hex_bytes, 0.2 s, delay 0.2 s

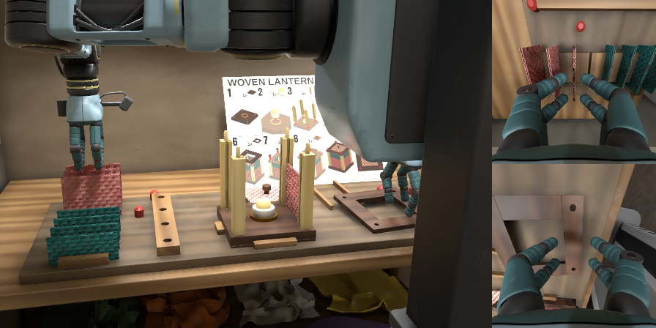R 317 345 908, -1 100 2, 33 2 -94, 46, tips 19 -31 131, 19 31 131, -19 31 131, -19 -31 131. L -312 275 948, 0 100 0, 21 0 -98, 18, tips 18 17 131, 19 -17 131, -19 -17 131, -19 17 131. Base. Camera 414, 0 28 96, 100 0 0

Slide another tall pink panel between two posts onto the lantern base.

80080080080080080097A8008008008008008008008008008008008007F5800859800800800EFE8007ED7F28008287F180081B7F18007E57F1800800800
